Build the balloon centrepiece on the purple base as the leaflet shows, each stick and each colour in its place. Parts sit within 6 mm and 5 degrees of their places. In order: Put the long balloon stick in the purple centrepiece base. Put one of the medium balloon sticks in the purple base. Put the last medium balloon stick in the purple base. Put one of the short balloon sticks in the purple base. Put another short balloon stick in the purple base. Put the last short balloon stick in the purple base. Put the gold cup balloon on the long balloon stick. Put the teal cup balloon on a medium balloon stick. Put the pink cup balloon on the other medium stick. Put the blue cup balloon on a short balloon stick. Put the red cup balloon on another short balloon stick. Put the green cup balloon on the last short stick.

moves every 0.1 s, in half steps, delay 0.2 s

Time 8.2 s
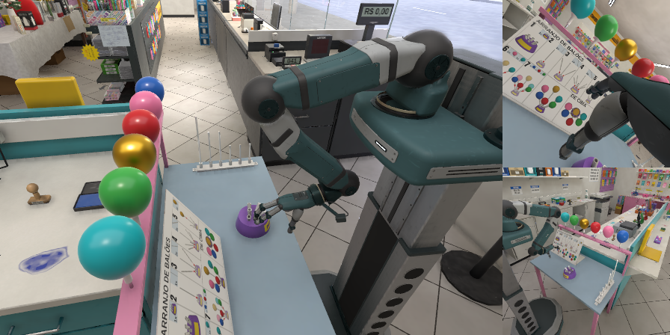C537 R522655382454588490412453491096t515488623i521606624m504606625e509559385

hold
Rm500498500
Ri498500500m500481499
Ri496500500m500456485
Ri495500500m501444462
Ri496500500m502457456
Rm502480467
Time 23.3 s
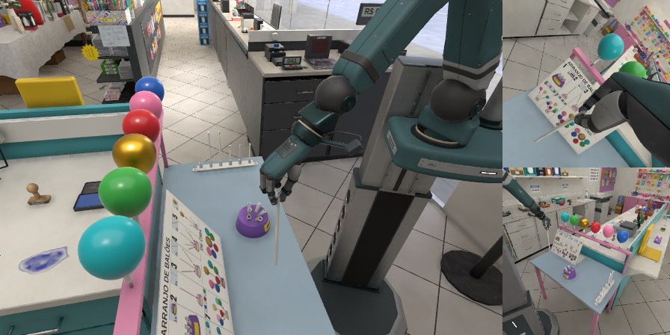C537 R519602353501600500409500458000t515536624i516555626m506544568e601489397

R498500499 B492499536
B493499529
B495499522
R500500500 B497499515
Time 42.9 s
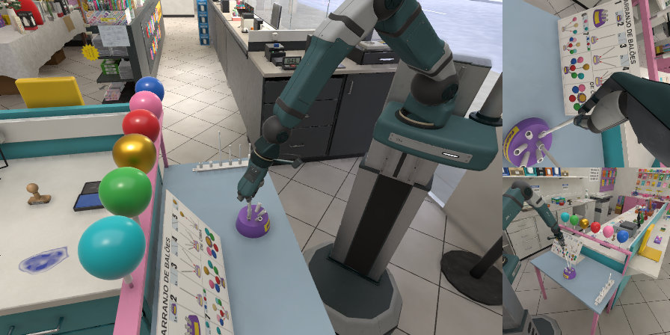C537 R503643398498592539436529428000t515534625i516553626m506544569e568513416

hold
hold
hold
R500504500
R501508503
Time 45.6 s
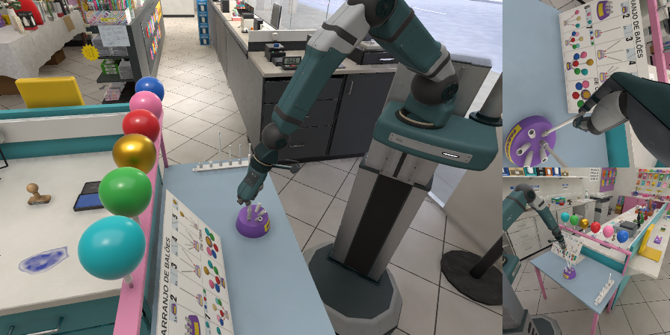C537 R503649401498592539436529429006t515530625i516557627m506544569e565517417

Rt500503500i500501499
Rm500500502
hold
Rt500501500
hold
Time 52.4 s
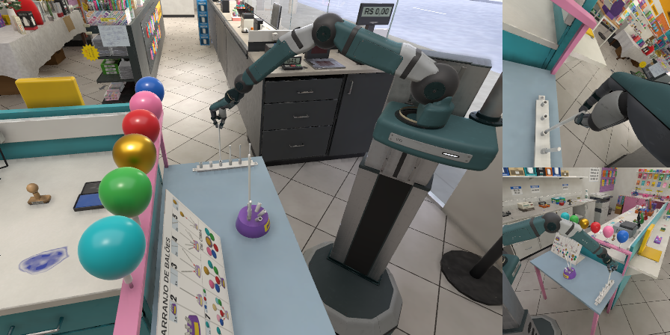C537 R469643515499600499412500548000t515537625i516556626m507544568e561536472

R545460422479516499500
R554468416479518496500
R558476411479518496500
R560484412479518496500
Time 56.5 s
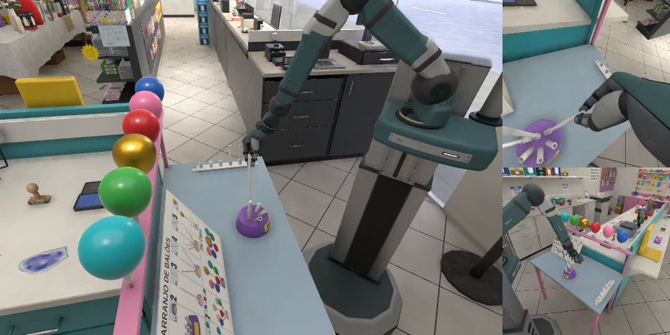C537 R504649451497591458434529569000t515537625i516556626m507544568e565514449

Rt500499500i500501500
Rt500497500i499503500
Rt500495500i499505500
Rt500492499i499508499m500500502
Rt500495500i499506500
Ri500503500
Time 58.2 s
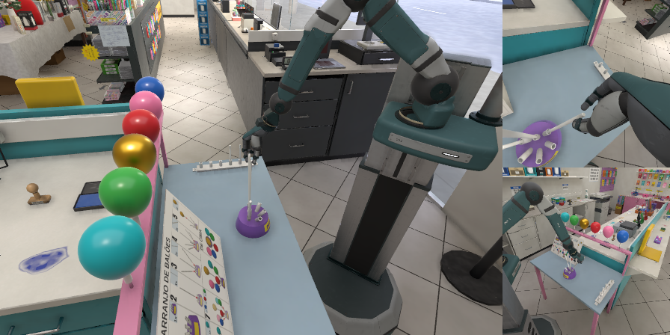C537 R504645453497591458434529569011t515529625i516565626m506544574e568512449

R491474569510498503500
R488488586512494503500
R483502597517490503500
R483514602517488503500
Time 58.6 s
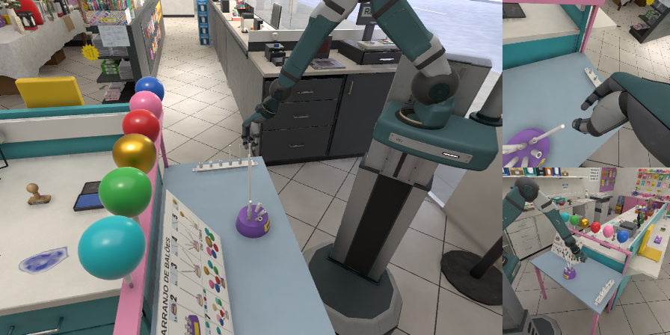C537 R502637466495593463434524571011t515529625i516565626m506544574e573508455

R483522602520488502500
R484528600520486502500
R483530597521486501500
R483536597521486501500
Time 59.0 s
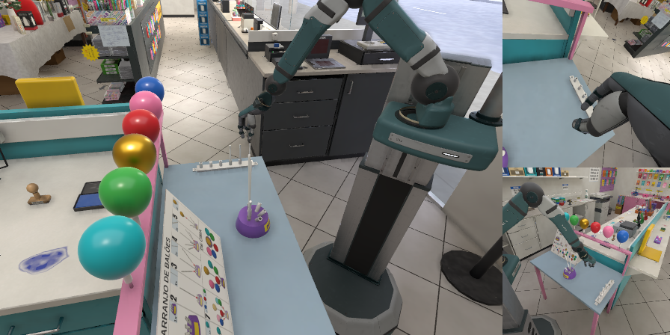C537 R499640485496596474428515568011t515529625i516565626m506544574e571513462

R484542596521486501500
R486548589521486501500
R486554581519486500500
R490560562514490499500
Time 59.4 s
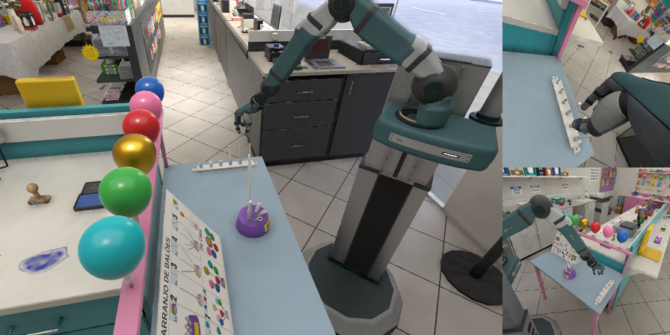C537 R495648507498599488421506561011t515529625i516565626m506544574e567524472

R493562543510494499500
R496554521506496501500
R500542507
R501524503
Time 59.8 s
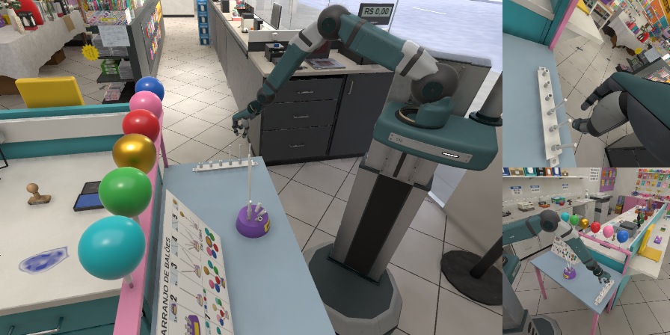C537 R493660521500600499416501555011t515529625i516565626m506544574e564538479

R502508501500500500500
hold
hold
R498516499t500501500
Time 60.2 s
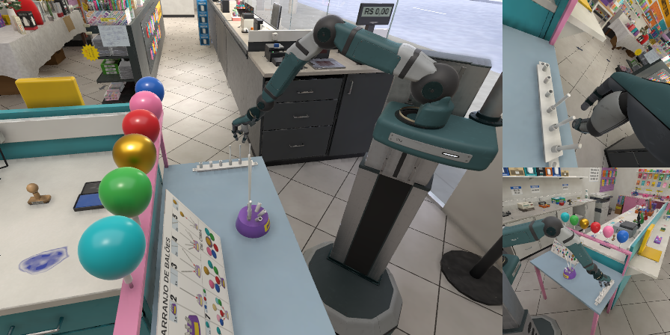C537 R492666522500600500416500554011t515529625i516565626m506544574e563543481

R498534499i500499500
R500540500
R500534500
R500520500
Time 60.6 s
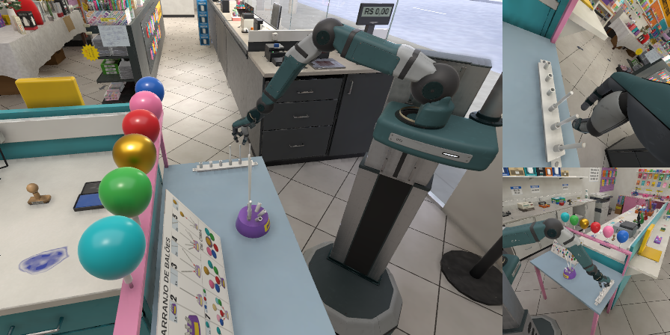C537 R492670522500600500416500554010t515529625i516565626m506544574e562546481

hold
hold
Rt500506500i500494500
hold
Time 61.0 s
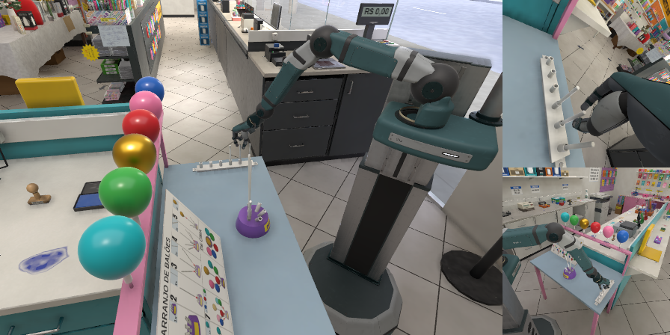C537 R492675522500600500416500554010t515529625i516564626m506544574e561550482

Rt500506500i500493500
Rt500506500i501493500
Rt500506500i501493500
Rt500504499
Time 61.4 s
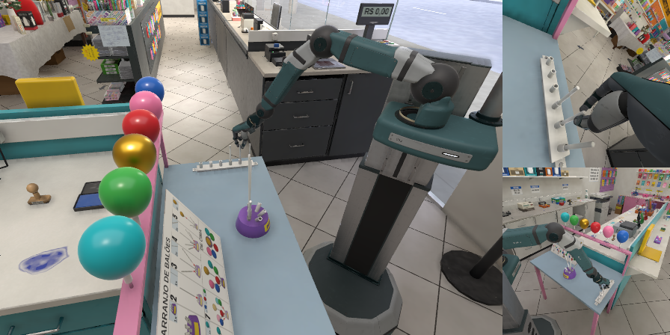C537 R492675522500600500416500554001t515535625i516558626m506544574e561550482

Rt500504498i501494498m500500499
Rt500504498m500500497
hold
Rm500500497
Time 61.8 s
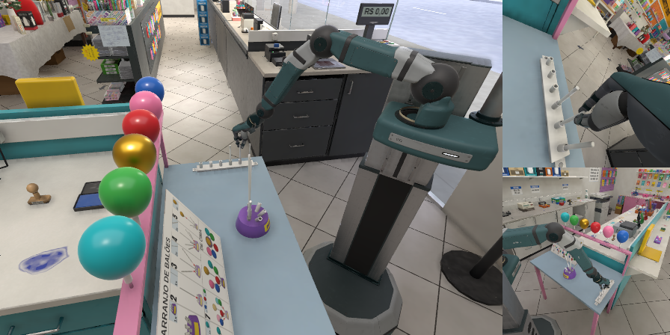C537 R492675522500600500416500554000t515536625i516555626m506544573e561550482

Rm500500497
hold
hold
R500478500
R501458498
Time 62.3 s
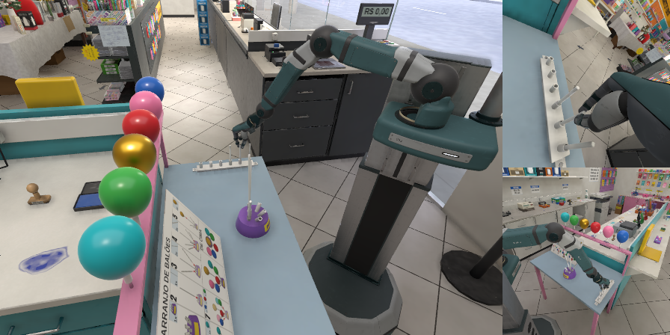C537 R492675522500600500416500554000t515536625i516555626m506544569e561550482

R502446492500498500500
R504444481503494499500
R509444461505486496500
R516446439508480495500
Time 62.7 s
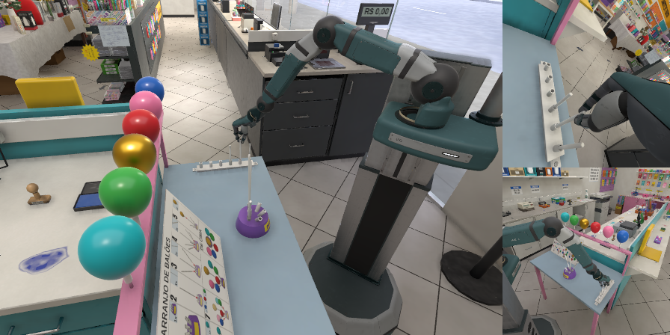C537 R493665521500600501416499554000t515536625i516555626m506544569e563543480

R528450423510474492500
R538456413512468491500t502505498m500500499
R542462411513466489500
R544468412513466489500
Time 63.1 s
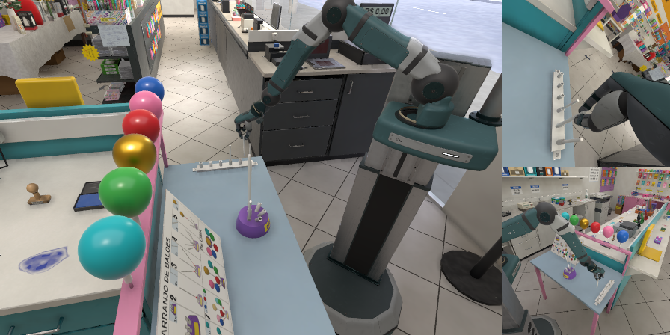C537 R499653505503599509406500535000t515536625i516555626m506544569e566525471

R544472412513466489500
R543474414512466488500
R540478414511466490500
R539480416512464491500
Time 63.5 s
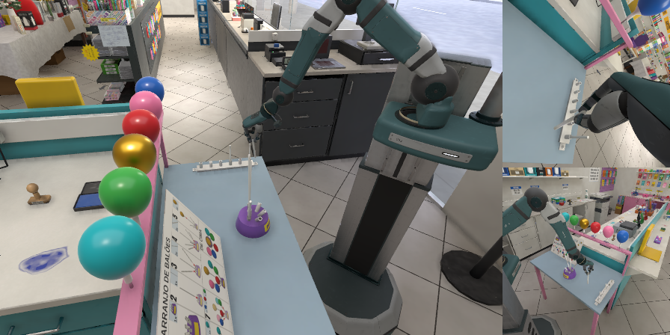C537 R507647489506598520401504513000t516536624i516555626m506544568e569516464

R536482417512464491500
R534486417510464492500
R532490421510466492500
R529492422511464493500
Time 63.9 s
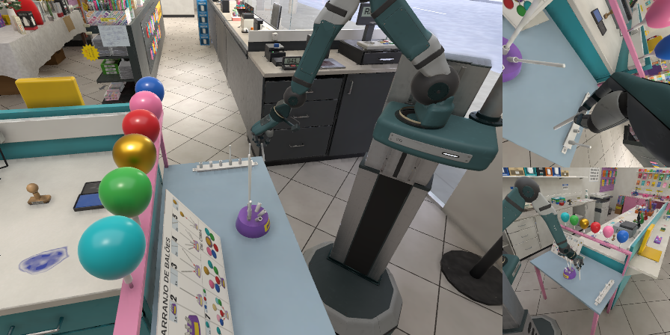C537 R516642472505595530401510487000t516536624i516555626m506544568e573508455

R523496423511464493500
R521500424509464494500
R518502424509464494500
R515504425509464494500
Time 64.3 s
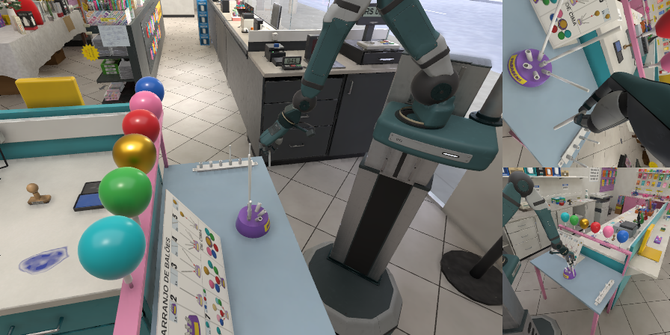C537 R522641454500592540410518459000t516536624i516555626m506544568e575503444

R515508425509464494500
R512510426509464494500
R510512426509464494500
R507512427508464495500
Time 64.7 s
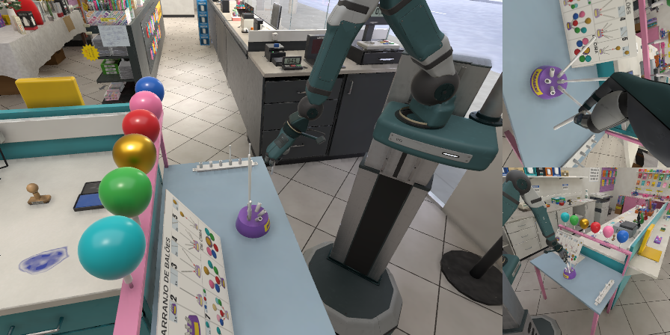C537 R525642439492588546426525438000t516536624i516555626m506544568e575503435

R507512427508464495500
R507514427508464495500
R507518427508464495500t500504499
R505520426510464495500
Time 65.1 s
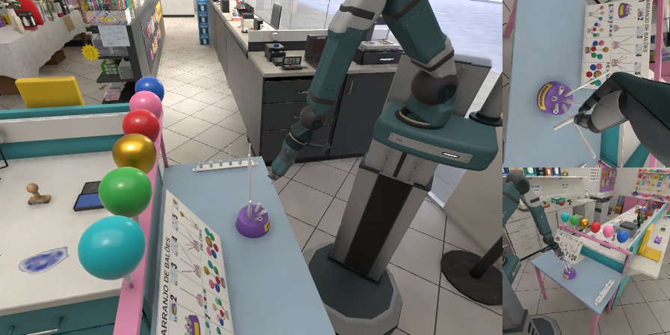C537 R526644426484586549443532424000t516536624i516555626m506544568e574504429

R502522427510464495500
R503526429509466496500
R500530434509468496500
R497536442508472495500
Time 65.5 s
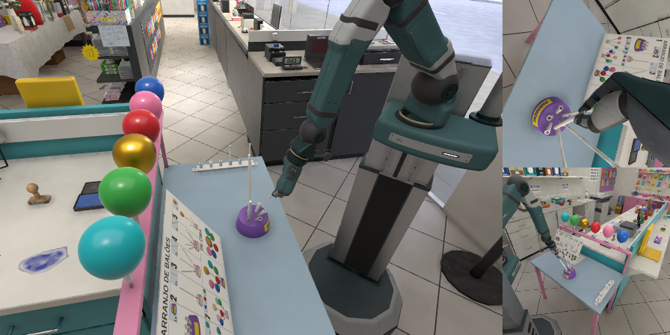C537 R526649411473583549467540414000t516536624i516555626m506544568e572508419

R493540461507478497500
R489544479505486499500
R488542497503496499500
R489536507500502500500
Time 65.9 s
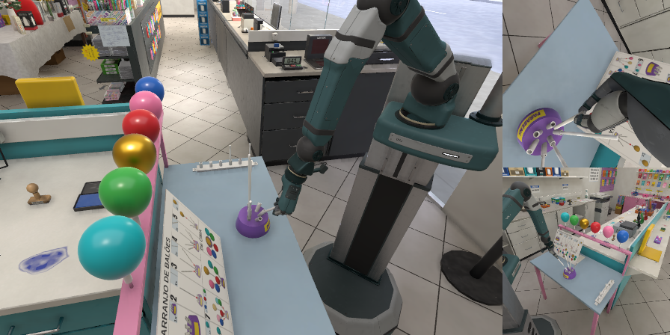C537 R524657401466581548485546413000t516536624i516555626m506544568e568515411

R493520508
R498506503500502500500
hold
hold
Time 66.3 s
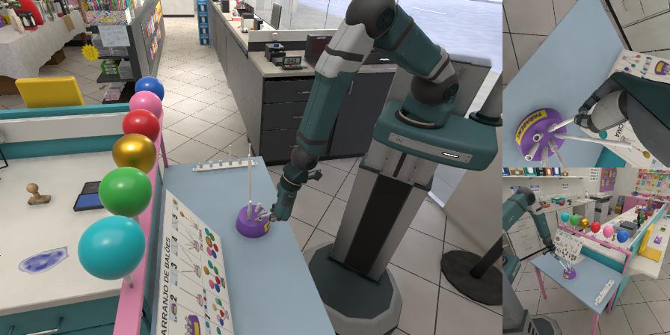C537 R522663402467581549485547413000t516536624i516555626m506544568e564521410

hold
R500500500497504505500
R501500503493508508500
R502500504492510509500
R501500503492510509500
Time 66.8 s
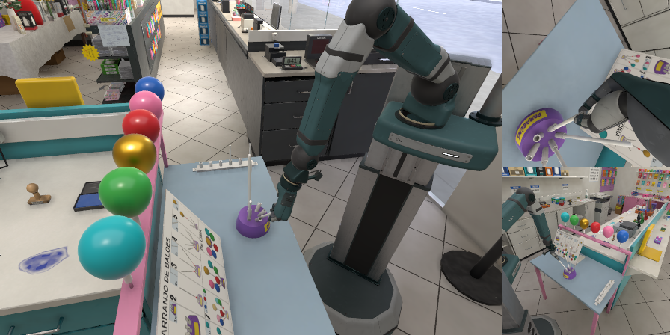C537 R522663402466581548483545413000t516536624i516555626m506544568e564522410

R501500503492510509500
R501500503490512508500
R501500503490510508500
R501500503492510509500
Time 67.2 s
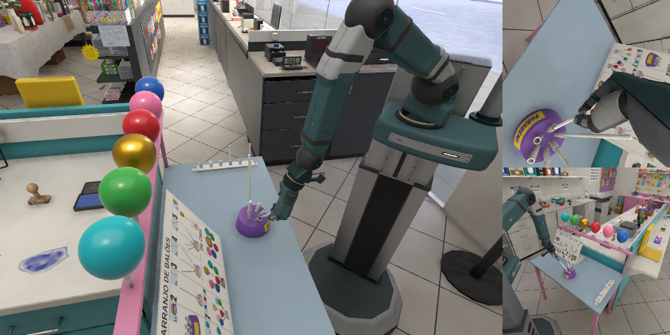C537 R522663403465581546473539412000t516536624i516555626m506544568e563522411

R502500501490510508500
R502502501490508508500
R501502503494506506500
R500504504
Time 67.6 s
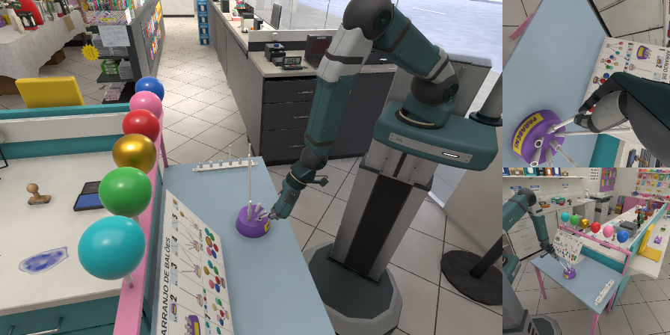C537 R522663403463582543464530412000t516536624i516555626m506544568e563523411

R498504503
R498506503
R497506505499502502500
R497506505
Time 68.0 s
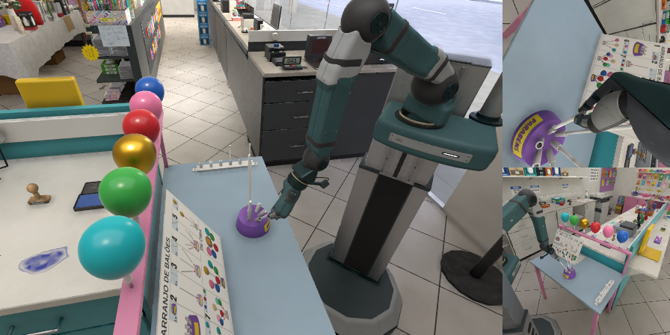C537 R522664404462582543461527412000t516536624i516555626m506544568e562524412

hold
hold
hold
R502494497
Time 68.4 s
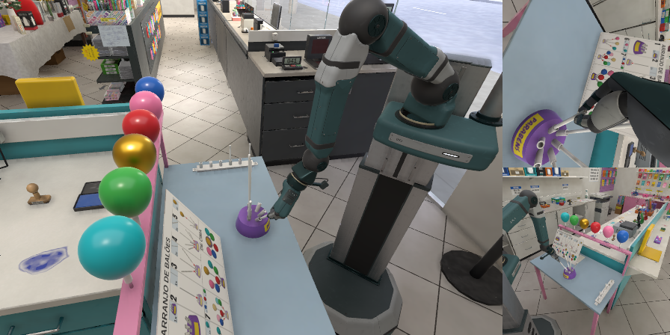C537 R522665404462582543460527413000t516536624i516555626m506544568e561525412

R504488493500498500500
hold
R502496497
hold
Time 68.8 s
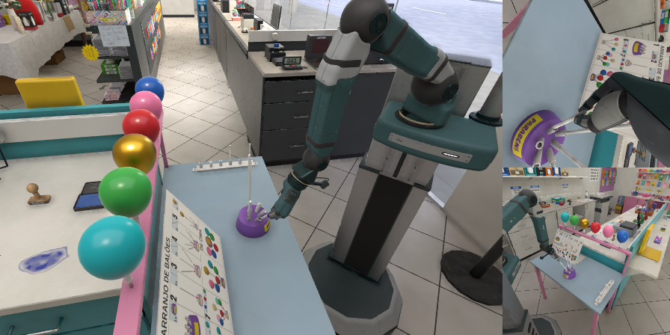C537 R522664403462582542460527412000t516536624i516555626m506544568e562523412

hold
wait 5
R500502500
R497504501501498503500
hold
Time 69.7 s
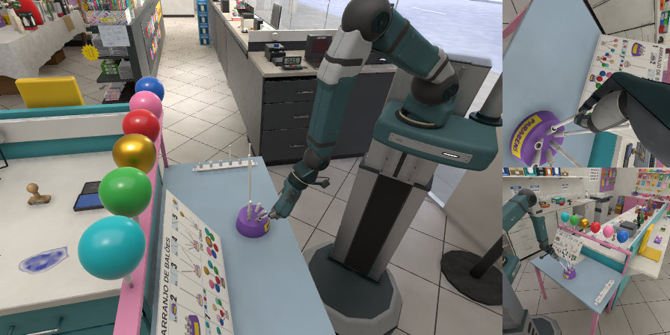C537 R523664403462582542460527412000t516536624i516555626m506544568e562523411

R498504503
R498504503
R498504503499500502500
R498506503499502502500
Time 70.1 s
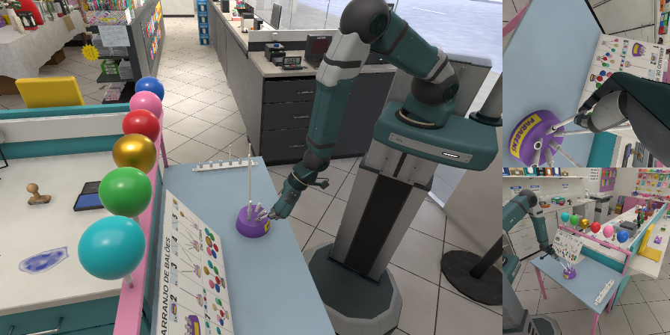C537 R522665404460582542461526412000t516536624i516555626m506544568e562524411

R497508505
hold
R499502502
hold
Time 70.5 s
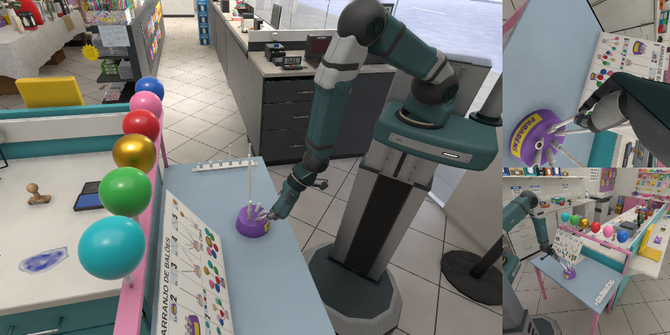C537 R521666404460581542460526412000t516536624i516555626m506544568e560526412

hold
R498504503500502500500
R496510507
R494512506500502500500
R494512506
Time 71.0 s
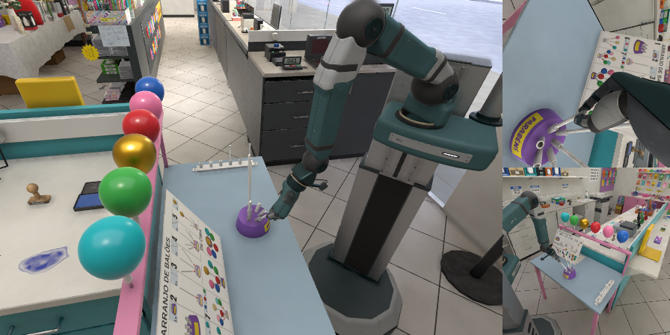C537 R521667405460581543459526413000t516536624i516555626m506544568e560527412

R496512507500502500500
R496510507
R497508505
R498506503500502500500
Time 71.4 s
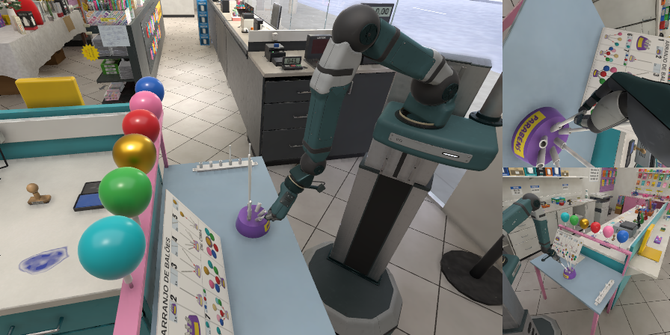C537 R520670407461581543458526413000t516536624i516555626m506544568e558530413

hold
Rt500503500i500497499
Rt500501500i500499500
Rt500499500i500501500
Rt500497500i500503500
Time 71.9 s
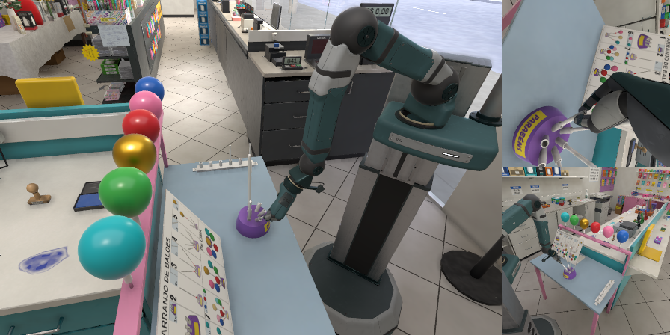C537 R520670407461581543457526413000t515536625i516555626m506544568e558530413

Rt500495500i499505500
Rt500492500i499510499m500500502
Rt500496500i499507500
Rm500500502
Rt500501500i500501500m500500502
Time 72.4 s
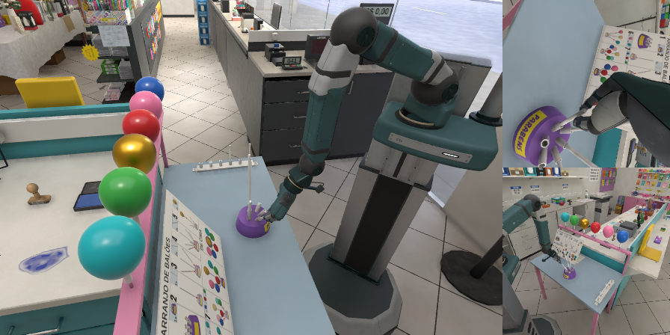C537 R520670407461581543457526413006t515531625i516560626m506544568e558530413

Rm500500502
Rm500500502
Rm500500502
Rm500500502
Rm500500502
hold
R501496498t500499500i500501500
R508484491500496500500
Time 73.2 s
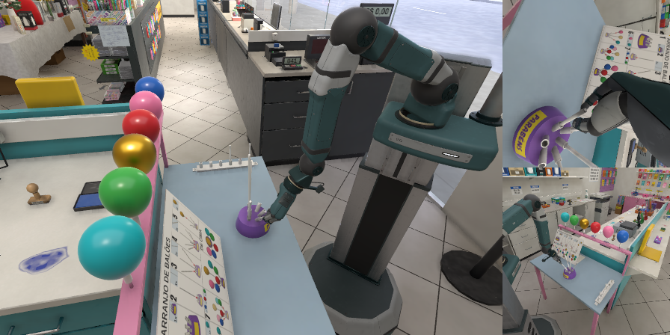C537 R520670407461581543457526413009t515530625i515564626m506544574e558530413

R515468483500494500500
R515456486t500499500
R515450495497502501500
R514450515494512499500
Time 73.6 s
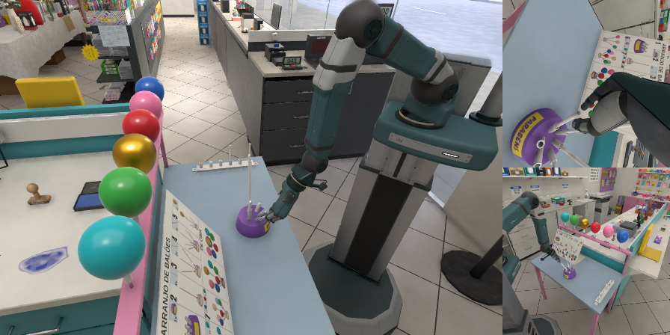C537 R522665405460581542459526412011t515529625i516565626m506544574e560527412

R509450538492520498500
R503452558489528498500
R500458570489534498500
R497464575489536498500
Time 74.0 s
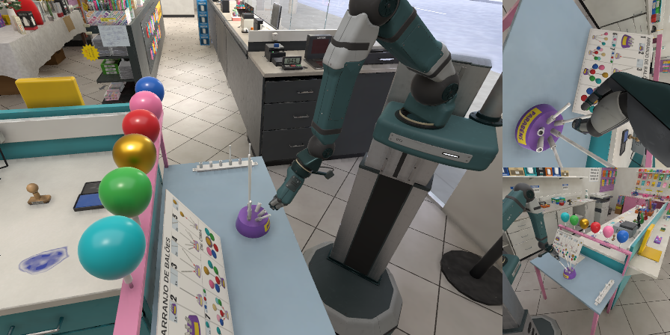C537 R524654410465584542450522416011t515528625i516565626m506544574e566516416

R495466579488536500500
R492470579490536501500
R491472581490536501500
R489476580490536501500
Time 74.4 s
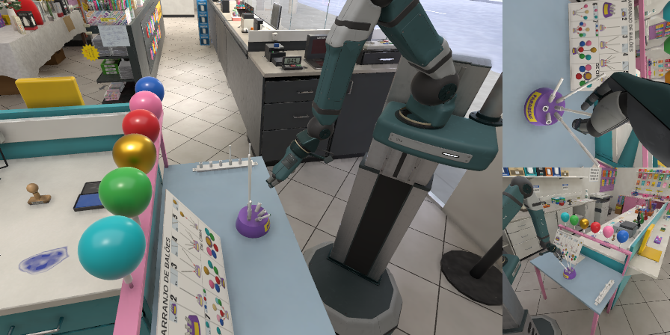C537 R524647425477588542429515431011t515528625i516565626m506544574e570508426

R489478580490536501500
R486478581490536501500
R484482581490534501500
R478484583490536501500
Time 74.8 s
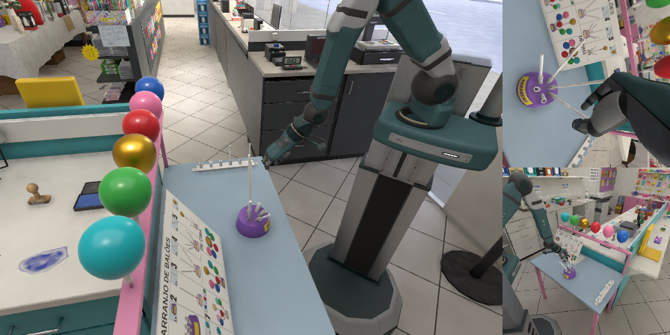C537 R522641444489592538412509454011t515528625i516565626m506544574e574504439

R475488583489536503500
R472494586489534503500
R466498587489534503500
R461504588487536502500
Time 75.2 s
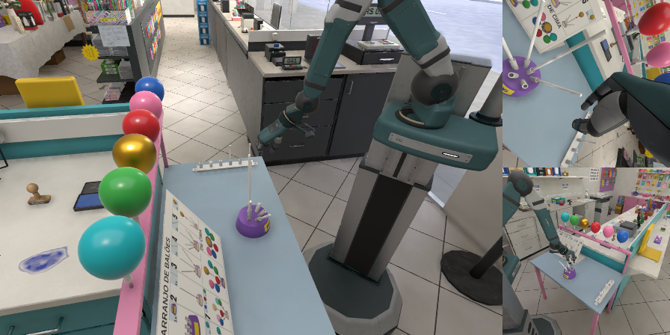C537 R517639461497595532402504479011t515528625i516565626m506544574e575504448

R457510591486536503500
R451512592488534504500
R446516593488534504500
R446522593487532506500
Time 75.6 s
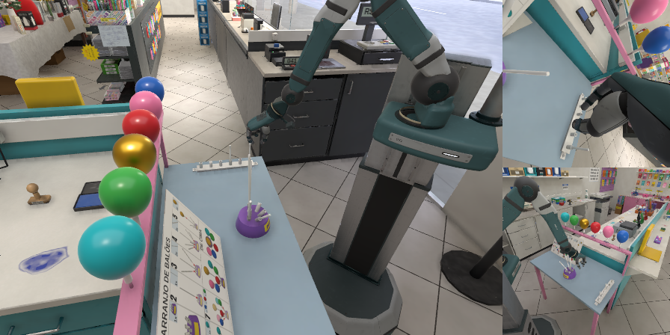C537 R509640477502597523400502502011t515528625i516565626m506544574e573507455

R444526592487532506500
R442528591487530506500
R443532590489530507500
R445540586489528507500
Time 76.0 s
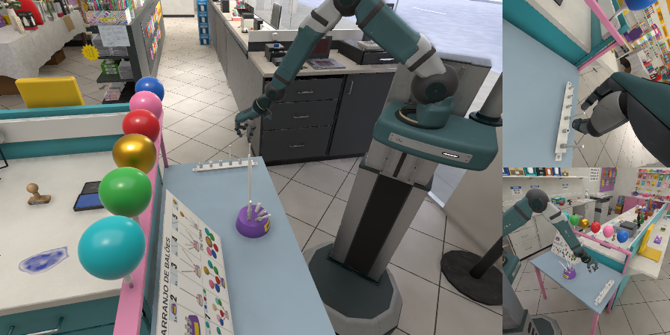C537 R495646499503599511404500530011t515528625i516565626m506544574e567521467

R449550581490524505500
R458556566492520505500
R468560546494514506500
R483554525498508503500
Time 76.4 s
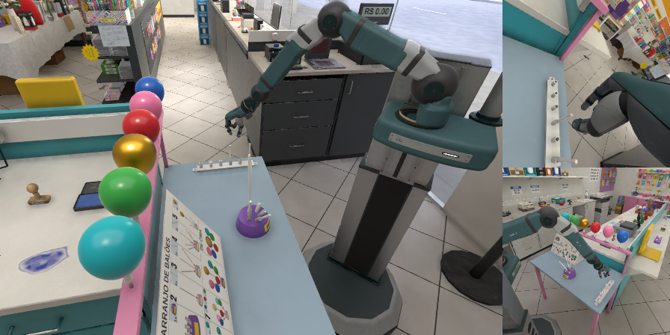C537 R485655514502600502411500546011t515528625i516565626m506544574e563533474

R494544510
R499526502
hold
hold
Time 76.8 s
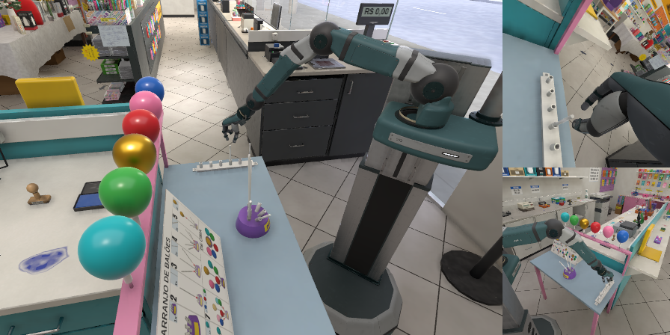C537 R482666519500600500414500550011t515528625i516565626m506544574e560548478

hold
R496518500t500501500i500499500
R493536500t500502500
R494540499
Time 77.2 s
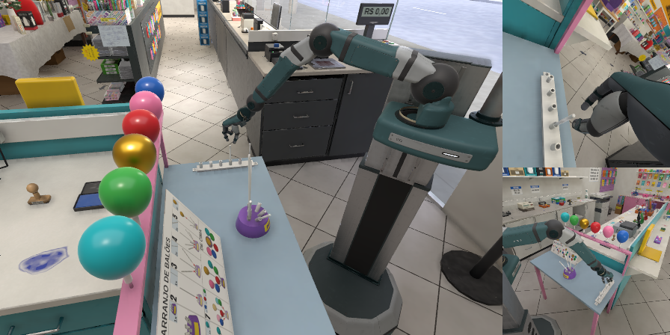C537 R481667519500600500413500550011t515528625i516565626m506544574e559549478

R498534499t500501500
R500520500
hold
hold
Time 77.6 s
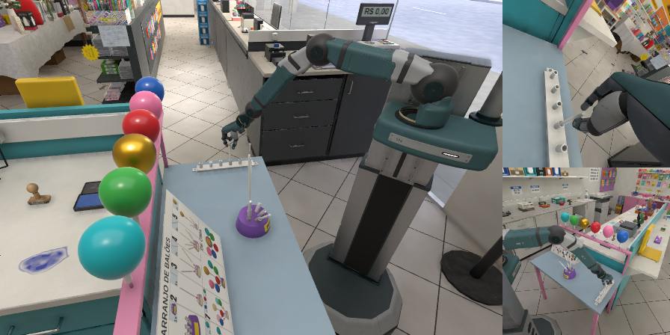C537 R481674519500600500413500550009t515530625i516564626m506544574e558556479

Rt500506500i500495500
hold
Rt500506500i500494500
Rt500506500i501494500
Rt500505500i501494500
